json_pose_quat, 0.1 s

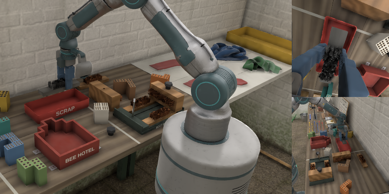R 630 202 120, 0 0 -100, -100 -7 0, 39. Base. Camera -560 900 843, 62 -62 -48, -66 -75 11
{"arm": {"position": [0.630, 0.202, 0.120], "rotation": [0.001, 0.731, -0.682, -0.003], "gripper": 0.039}, "base": [0.000, 0.000, 0.000]}

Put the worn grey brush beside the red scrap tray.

{"arm": {"position": [0.650, 0.205, 0.113], "rotation": [0.000, 0.731, -0.682, -0.003], "gripper": 0.028}}
